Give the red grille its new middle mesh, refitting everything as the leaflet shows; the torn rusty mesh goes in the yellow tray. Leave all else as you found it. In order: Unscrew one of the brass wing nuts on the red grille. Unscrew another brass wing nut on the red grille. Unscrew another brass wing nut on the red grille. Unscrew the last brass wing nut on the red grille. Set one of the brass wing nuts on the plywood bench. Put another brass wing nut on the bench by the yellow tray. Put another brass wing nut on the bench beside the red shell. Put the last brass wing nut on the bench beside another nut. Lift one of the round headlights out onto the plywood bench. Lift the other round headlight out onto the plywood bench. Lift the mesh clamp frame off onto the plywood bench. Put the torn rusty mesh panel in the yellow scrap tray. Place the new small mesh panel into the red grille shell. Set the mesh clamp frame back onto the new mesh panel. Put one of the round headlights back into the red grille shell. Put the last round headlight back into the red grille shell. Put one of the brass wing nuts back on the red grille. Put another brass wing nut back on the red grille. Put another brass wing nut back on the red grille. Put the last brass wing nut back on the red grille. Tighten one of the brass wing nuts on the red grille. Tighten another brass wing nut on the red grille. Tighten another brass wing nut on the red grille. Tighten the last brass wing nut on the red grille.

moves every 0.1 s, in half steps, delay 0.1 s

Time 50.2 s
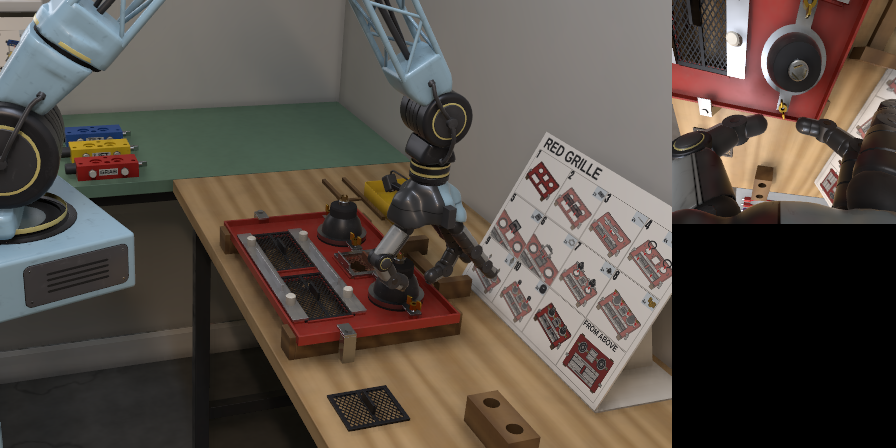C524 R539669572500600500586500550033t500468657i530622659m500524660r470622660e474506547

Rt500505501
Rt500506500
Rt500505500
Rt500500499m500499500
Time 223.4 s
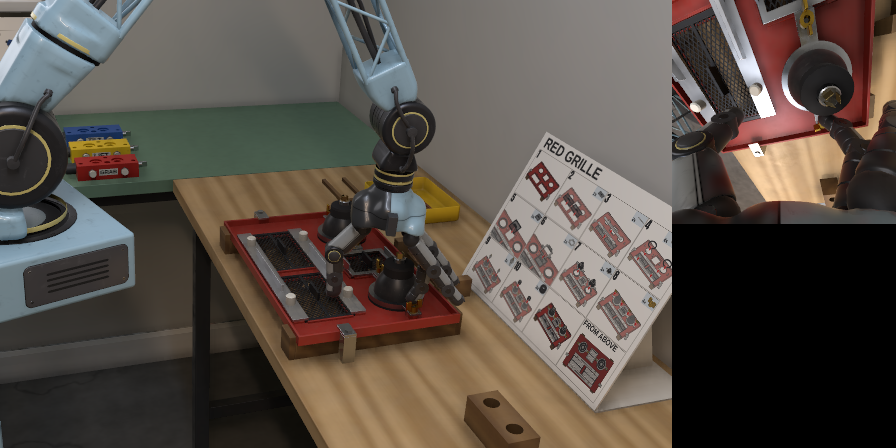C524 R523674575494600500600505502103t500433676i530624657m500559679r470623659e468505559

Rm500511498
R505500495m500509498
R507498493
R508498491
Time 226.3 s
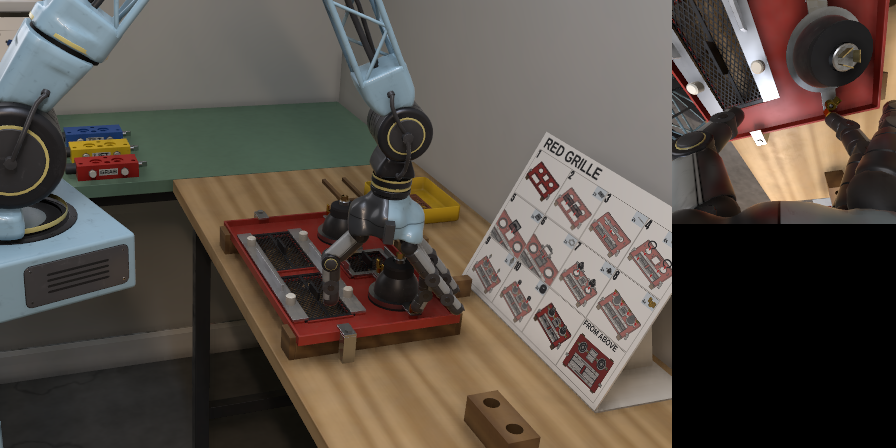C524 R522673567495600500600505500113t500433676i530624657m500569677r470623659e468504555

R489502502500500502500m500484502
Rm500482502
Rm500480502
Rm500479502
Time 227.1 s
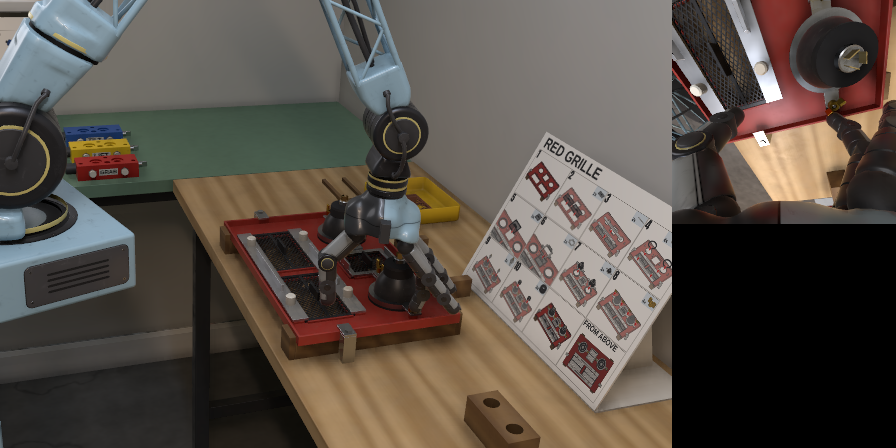C524 R521673567495600500600505500114t500433676i530624657m500571678r470623659e467503555

Rm500475501
Rm500474501
Rm500473501
R496500501
R504500501m500472500
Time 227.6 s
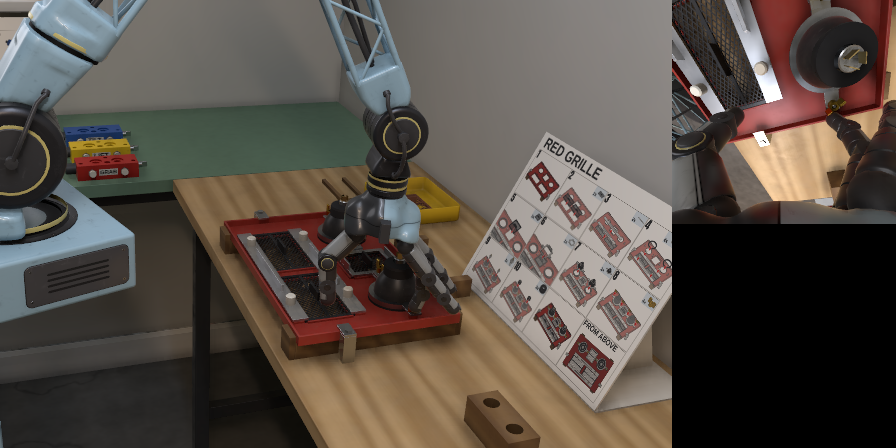C524 R521673567495600500600505500114t500433676i530624657m500570678r470623659e467503555

R508496502m500473500
R507488505500498502500
R500472508
R493456513m500484499
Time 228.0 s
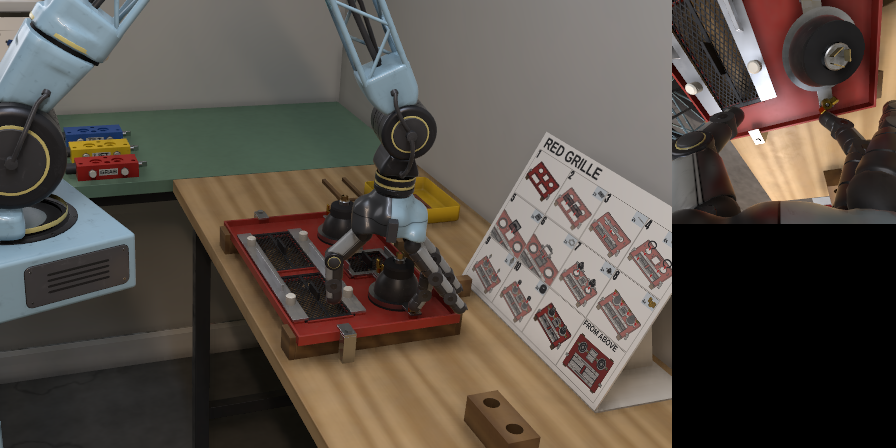C524 R523672567495600500600505499102t500433676i530624657m500558679r470623659e468504555

R488448520500488500500m500491500
R489448524500474500500m500513501
R485452532500468502500m500520501
R482456539500466502500m500518500
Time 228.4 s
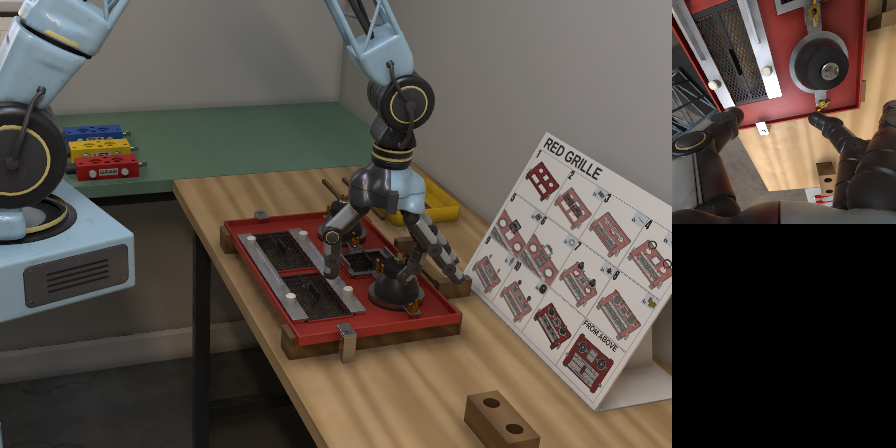C524 R521662571495600499599505509092t500432676i530624657m500547679r470623659e459498554

R482468539500466502500m500510499
R482482537500468500500
R485496536500468500500
R483504535500466500500
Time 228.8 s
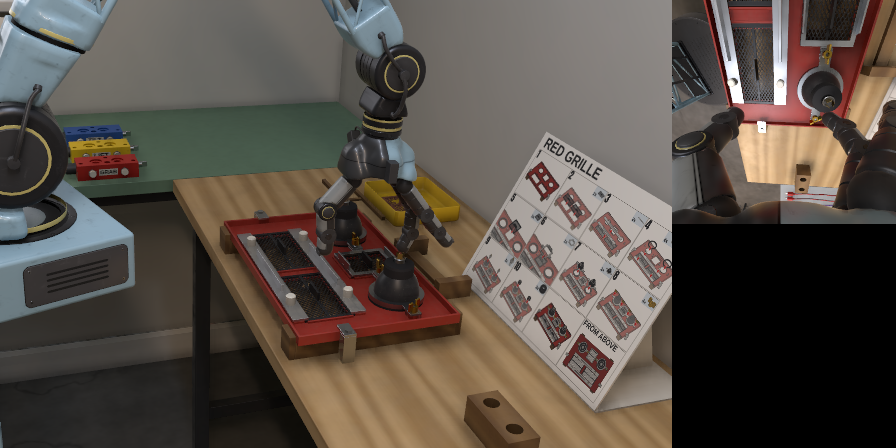C524 R517655579495600498594506534109t500433676i530624657m500565679r470623659e453495554

R482520539500468502500
R482536539500468502500
R485542534502472500500
R489538524502480500500
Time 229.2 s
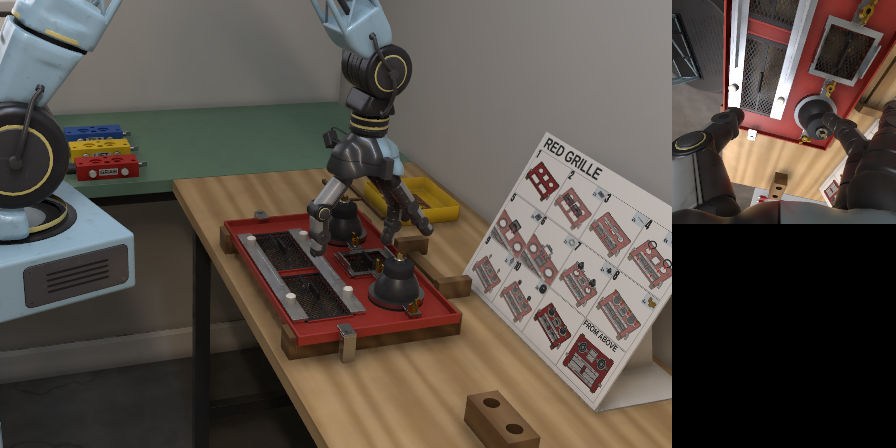C524 R513659587495600496582506557109t500433676i530624657m500565678r470623659e455497558

R493524513500490500500
hold
hold
hold
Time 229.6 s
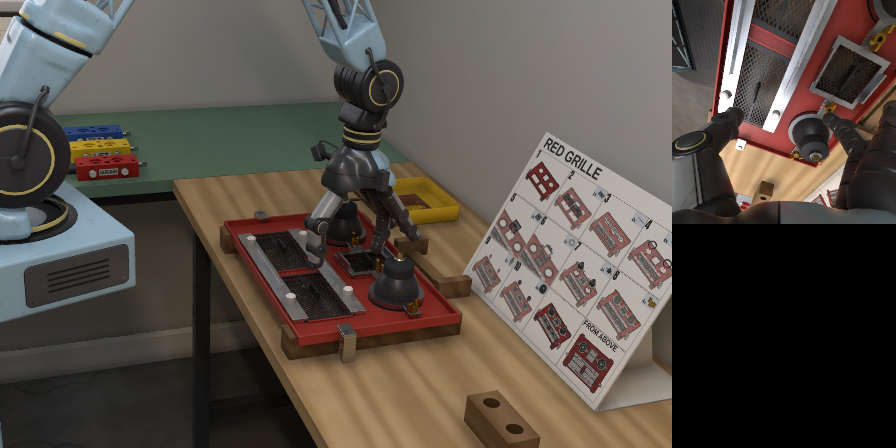C524 R511664591495600496576506564109t500433676i530624657m500565678r470623659e458499561

R516504503
R531508508502500498500
R535518509
R529526506
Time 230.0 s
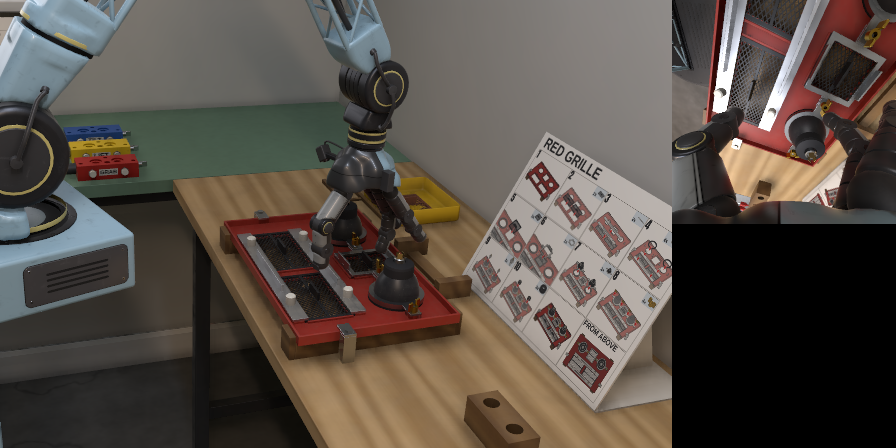C524 R515665592496600497576506564109t500433676i530624657m500565678r470623659e460500561

R518528504
R506524501
R500520500
R500518500
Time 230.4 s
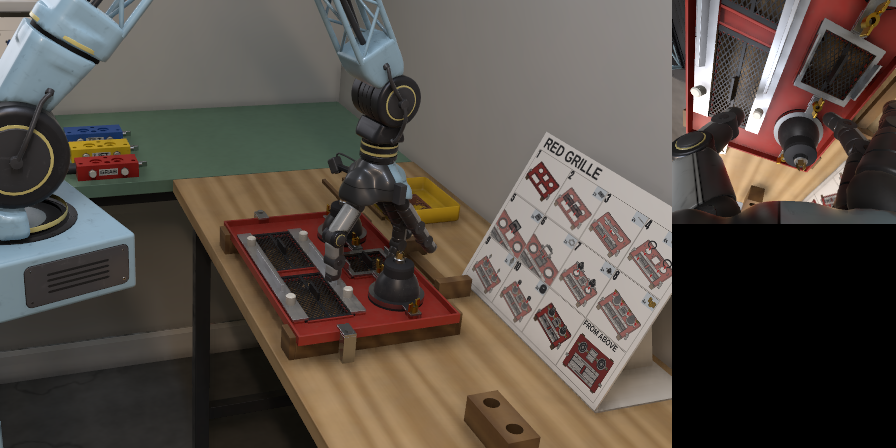C524 R519671593495600497576505564109t500433676i530624657m500565678r470623659e466505563

R500510500
hold
R500500500
hold
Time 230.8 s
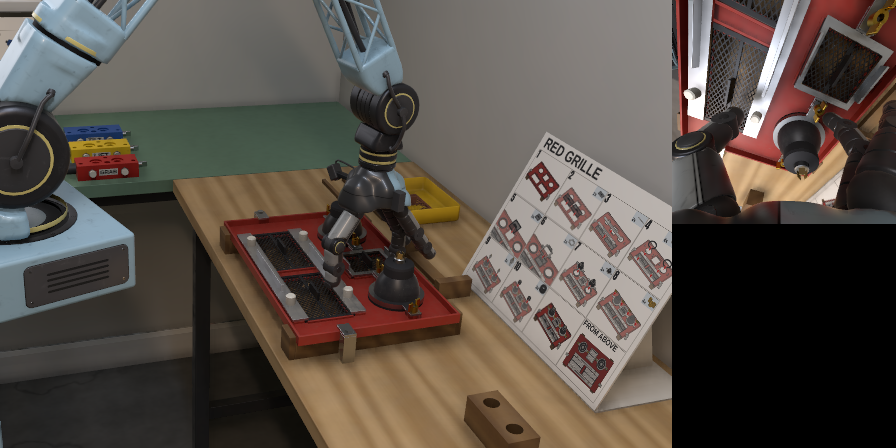C524 R519673593496600497576505564109t500433676i530624657m500565678r470623659e467506564

hold
hold
R489500482
R480500465500498500500
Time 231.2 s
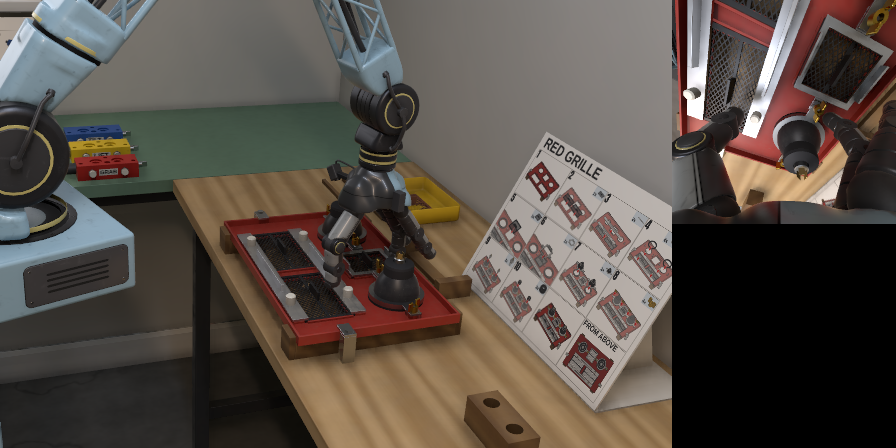C524 R519673593496600497576505564109t500433676i530624657m500565678r470623659e468506564

R480500467
R481500482
R481500494m500495501
R481500504
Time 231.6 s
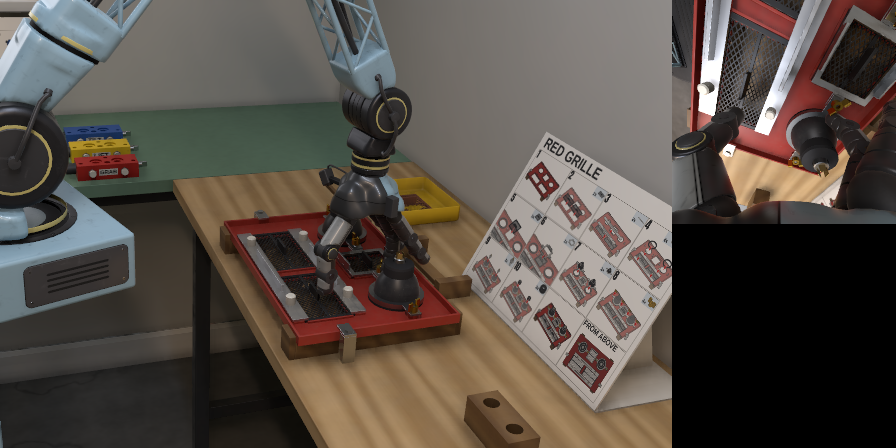C524 R515673587496600497576505565113t500433676i530624657m500569678r470623659e466504561

R481500515m500494501
R483500523m500494500
R488500530
R494500531
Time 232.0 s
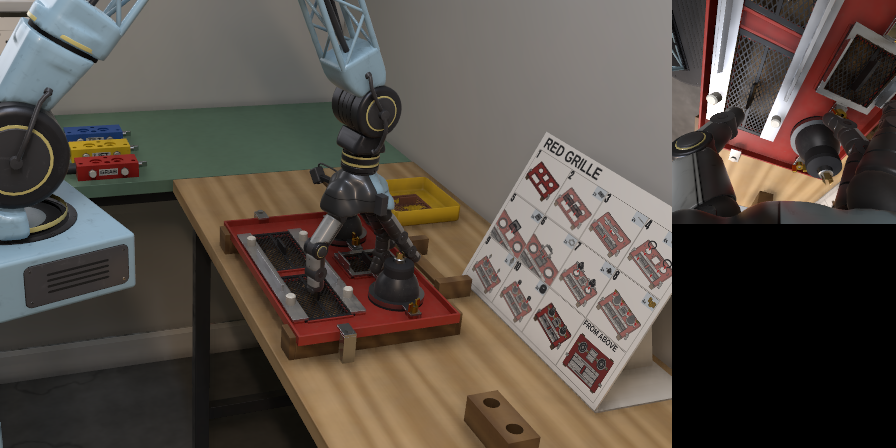C524 R512673589496600497576505564108t500433676i530624657m500564678r470623659e464503562

R502502531m500502500
R509502526m500504500
R515500519m500506500
R519500508m500507500
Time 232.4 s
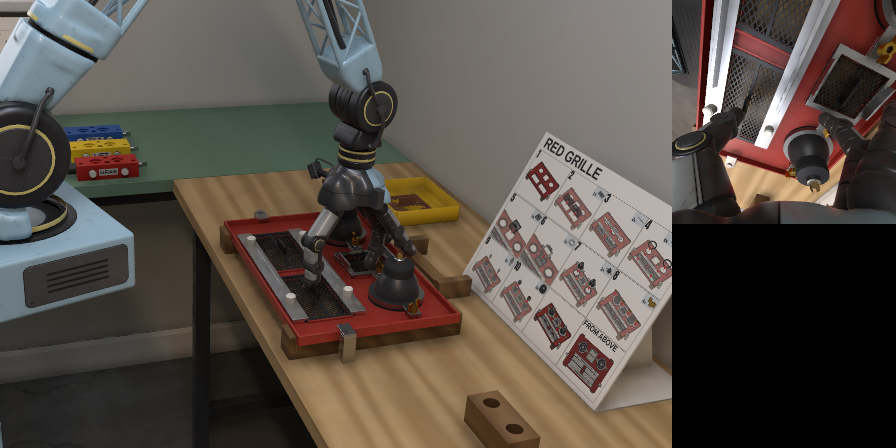C524 R511674595496600497576505565103t500432676i530624657m500559678r470623659e464504566

R521500496m500508499
R521500486m500508499
R519500477m500508499
R515502468m500506499
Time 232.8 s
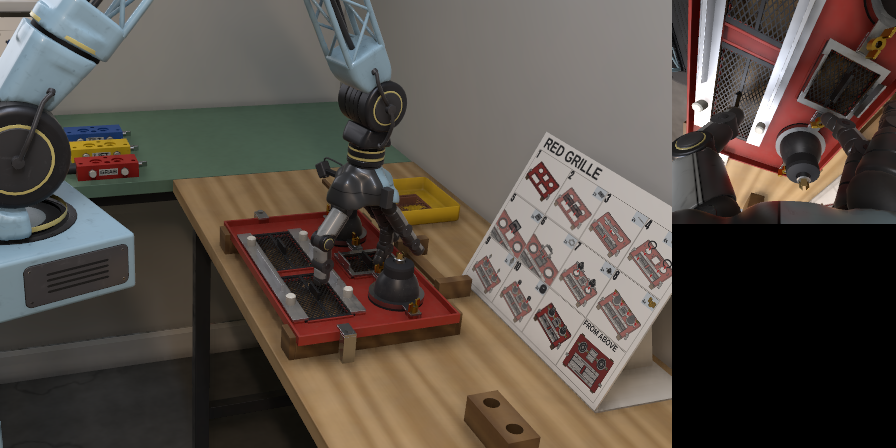C524 R515673595496600497575505565108t500433676i530624657m500564678r470623659e466505565

R507502465
R498500467m500497501
R491498474m500494501
R487500481m500492502
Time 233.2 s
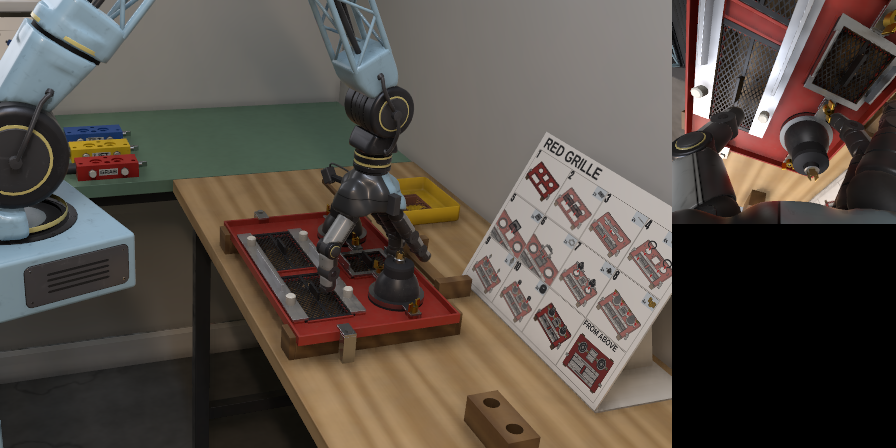C524 R517674589496600497575505566118t500433676i530624657m500574677r470623659e467505562

R482500490m500490502
R480500500m500489502
R479500512m500489501
R482502521m500491501
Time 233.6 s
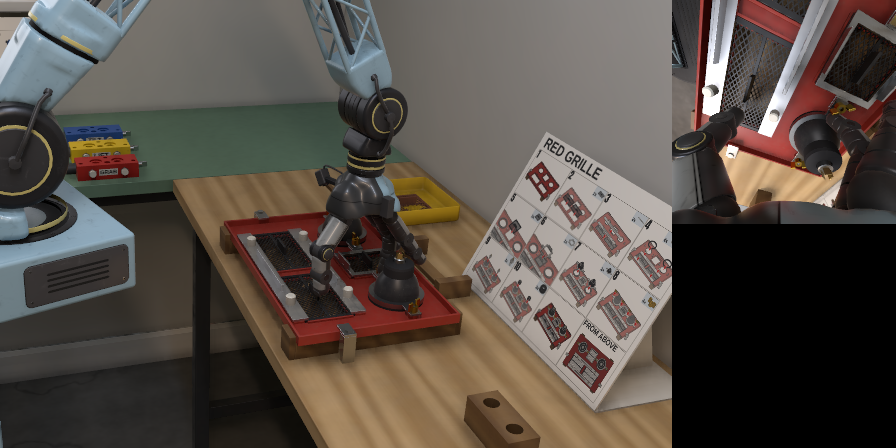C524 R514674587496600497576505565113t500433676i530624657m500570678r470623659e465504561

R486502528m500494500
R492500531
R498500532m500501500
R505500527m500504500
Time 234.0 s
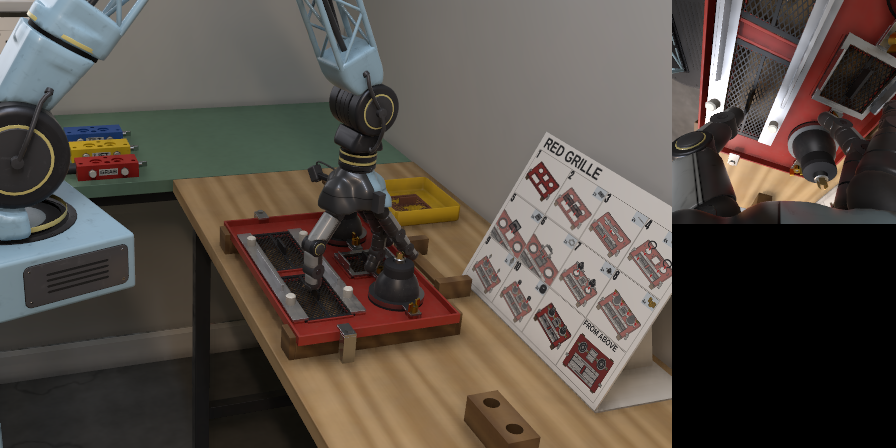C524 R511674592496600497576505564102t500432676i530624657m500558678r470623659e464504564

R515502519m500507500
R518502510m500508500
R519500498m500509499
R519500487m500509499
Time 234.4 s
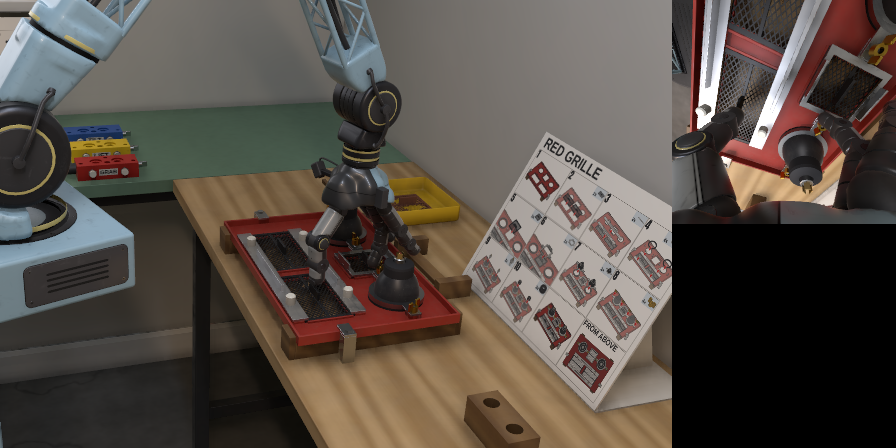C524 R513674596496600497576505565103t500432676i530624657m500559679r470623659e465505566

R519500477m500509499
R516500469m500507499
R509500465
R500500467m500498500
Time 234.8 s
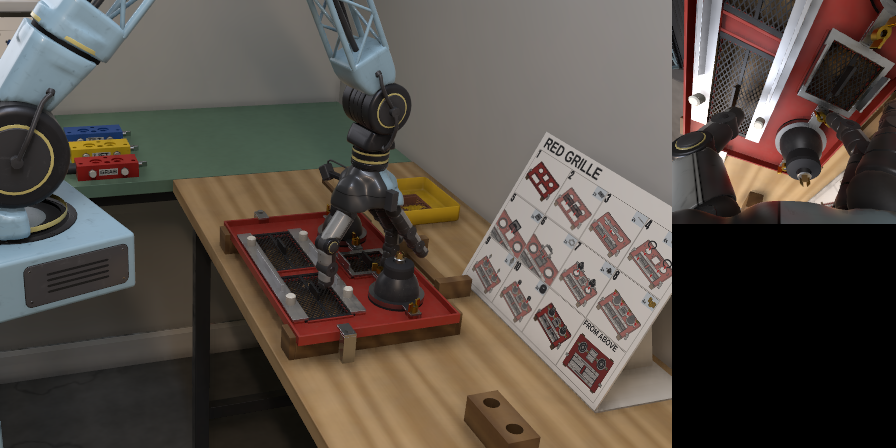C524 R516674593496600497575505566115t500433676i530624657m500571677r470623659e467505564

R491500472m500495501
R486500477m500493501
R482500488m500491501
R480500500m500490502
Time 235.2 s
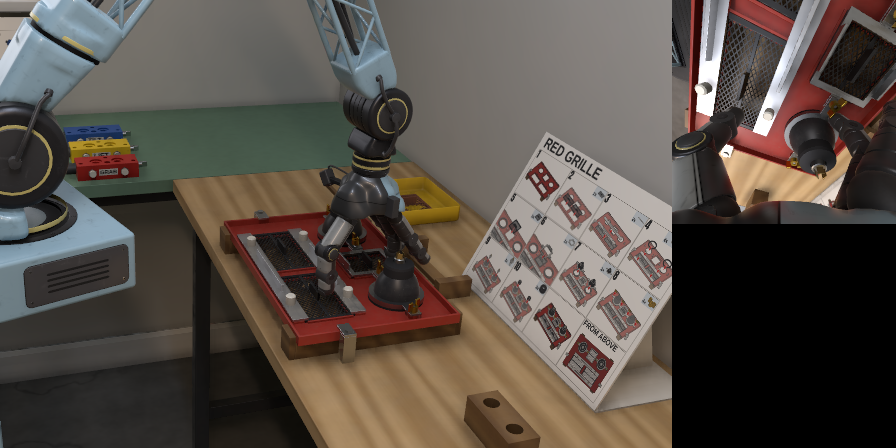C524 R516674587496600497576505565117t500433676i530624657m500573677r470623659e466504561

R479500512m500490502
R480500520m500491501
R484502527m500493501
R492502531m500496500
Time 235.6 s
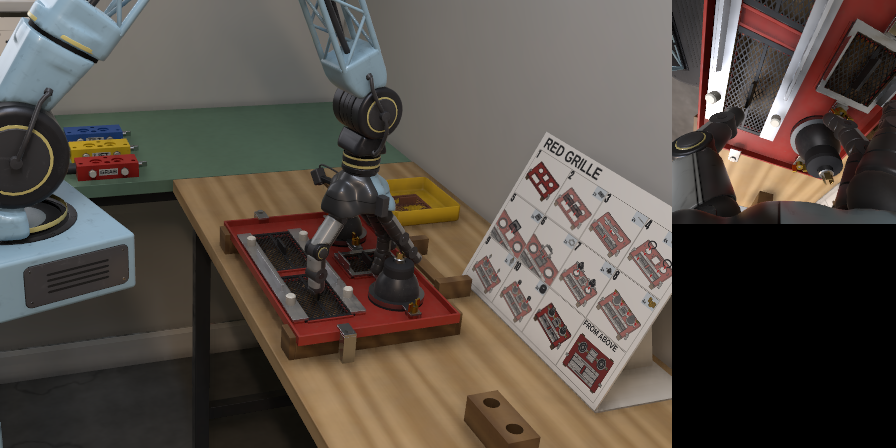C524 R512674589496600497576505564108t500433676i530624657m500564678r470623659e464503562

R500500533
R507500528m500504500
R512500521m500506500
R518502512m500508500
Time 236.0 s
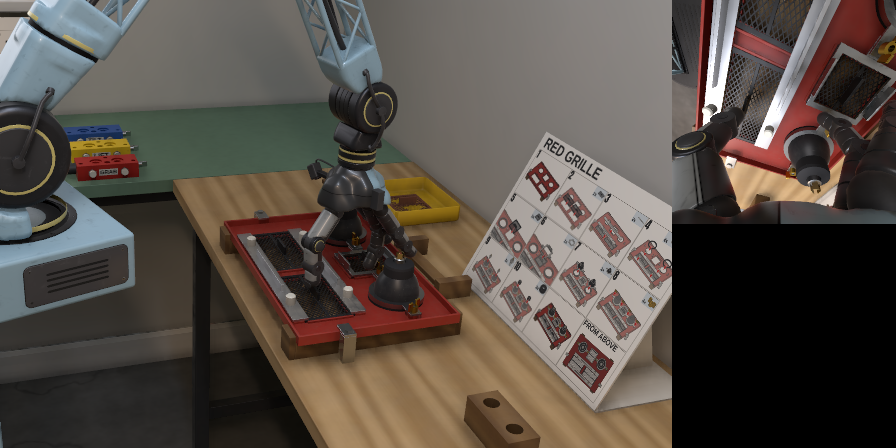C524 R511674595496600497576505565101t500432676i530624657m500557679r470623659e464504566

R519502498m500509499
R521500488m500509499
R518500479m500509499
R516500471m500507499
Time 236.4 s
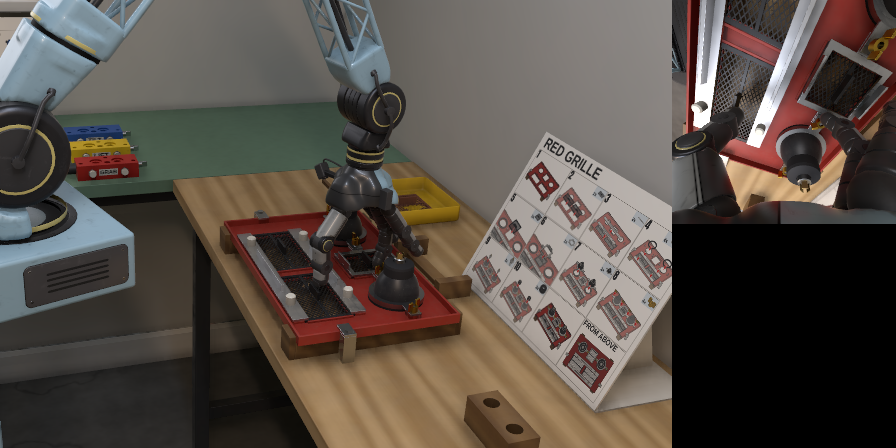C524 R515674596496600497575505565107t500433676i530624657m500563678r470623659e466506566

R509500465
R501500465m500499500
R493500472m500495501
R488500477m500493501
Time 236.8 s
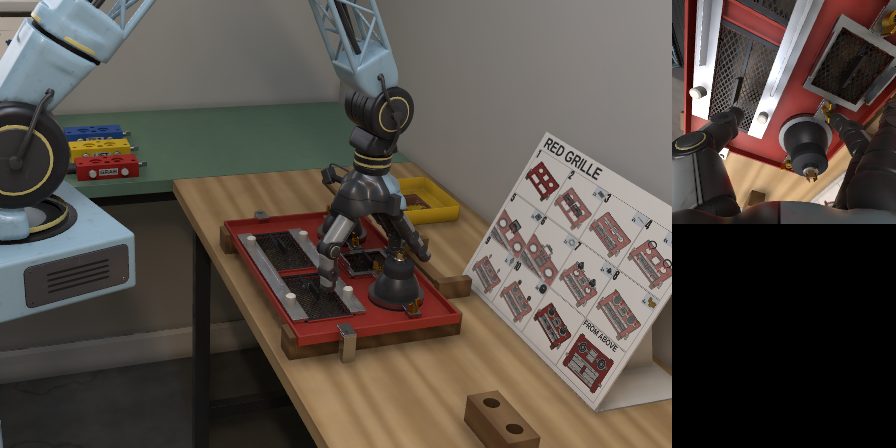C524 R517674590496600497575505566118t500433676i530624657m500574677r470623659e467505562

R482500488m500491502
R478500498m500490502
R480500510m500489501
R482502519m500490501
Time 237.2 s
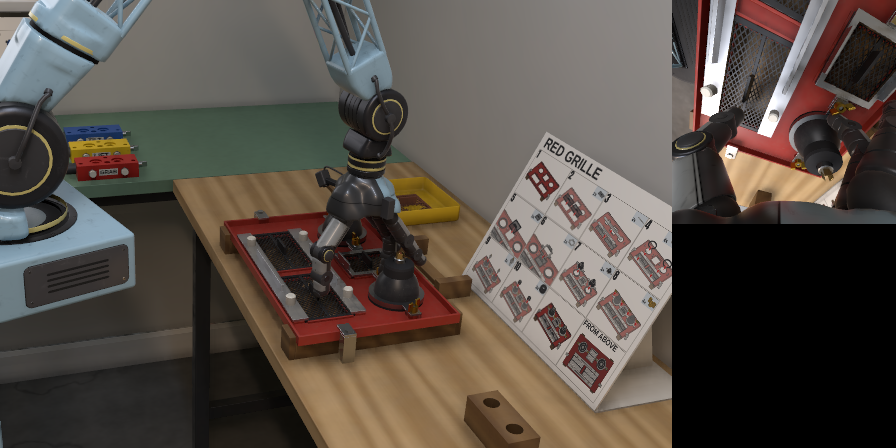C524 R514674587496600497576505565114t500433676i530624657m500570678r470623659e466504561

R484502527
R490500531
R498500532
R504502529m500503500
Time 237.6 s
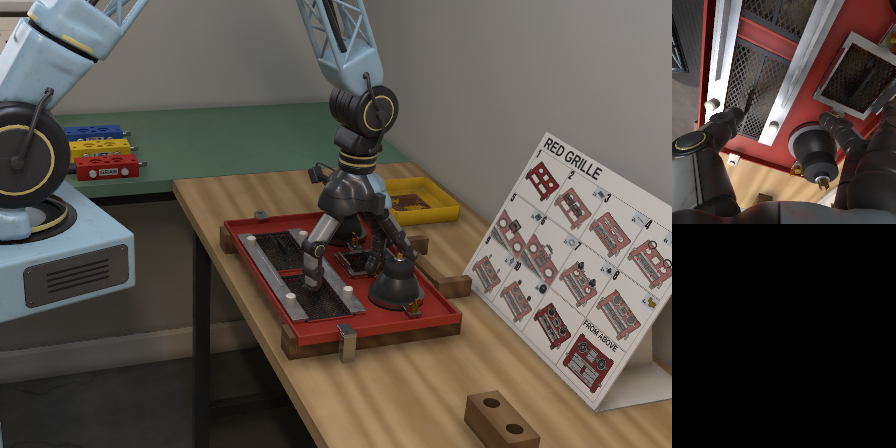C524 R511674591496600497576505564103t500433676i530624657m500559679r470623659e464504564

R512502523m500506500
R518500512m500508499
R521498498m500509499
R522496490m500509499
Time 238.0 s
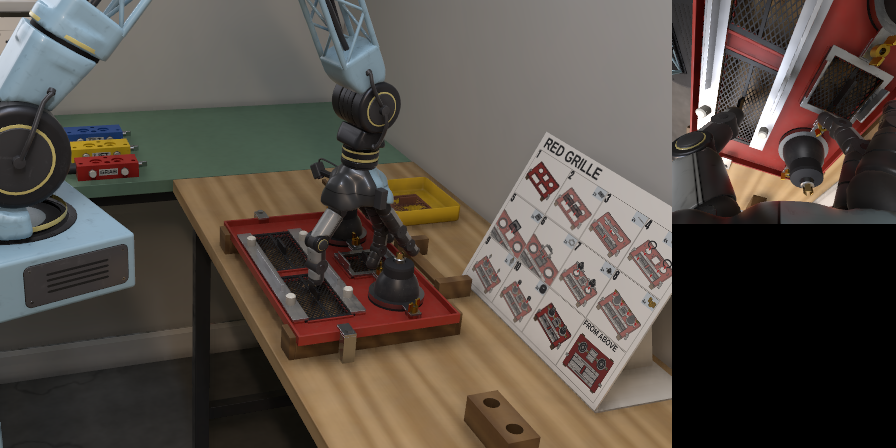C524 R513674596496600497576505565103t500432676i530624657m500559679r470623659e465505567

R516496491m500509499
hold
Rm500505499
hold
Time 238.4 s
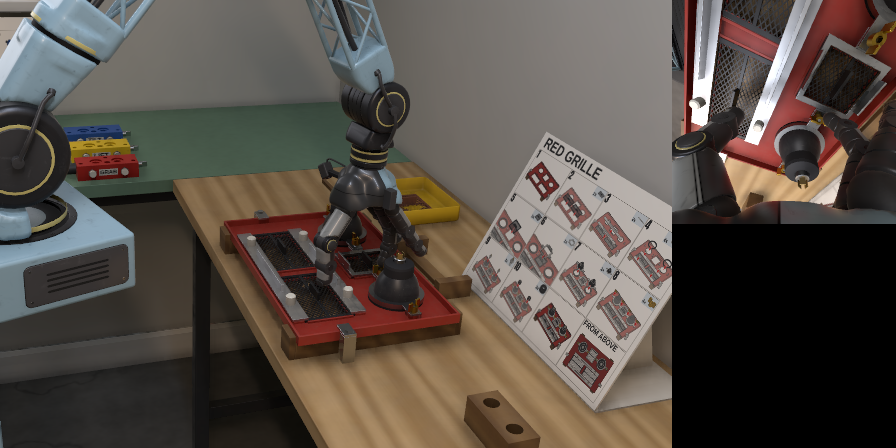C524 R516674595496600497575505565110t500433676i530624657m500567678r470623659e466506565

hold
R503498496
R507498493m500501500
R508498489m500500499
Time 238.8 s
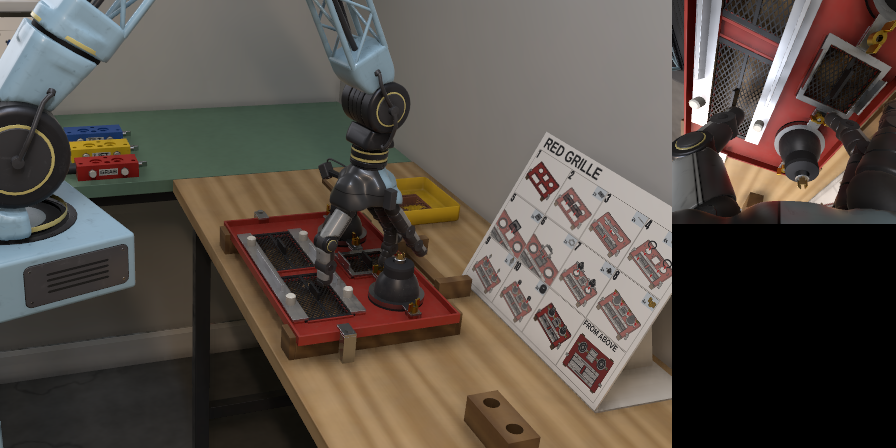C524 R516674595496600497575505565112t500433676i530624657m500568678r470623659e466506565

R509500487m500499500
R507500487
R505500487m500498501
R501498486m500497501
